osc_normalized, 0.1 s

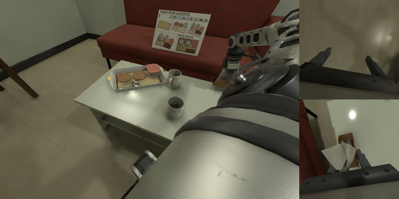R 150 -754 88, -24 -10 -97, -36 93 -1, 46. L 350 685 208, 25 8 -97, 34 -94 1, 107. Base. Head -45 48. Camera 96 -56 500, 47 -47 -74, -71 -71 0

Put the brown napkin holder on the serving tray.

[0.047, 0.033, 0.124, 0.004, 0.004, 0.124, 0.27, 0.000, 0.000, 0.000, 0.000, 0.000, 0.000, -0.94, 0.000, 0.000, 0.000, 0.000, 0.000]
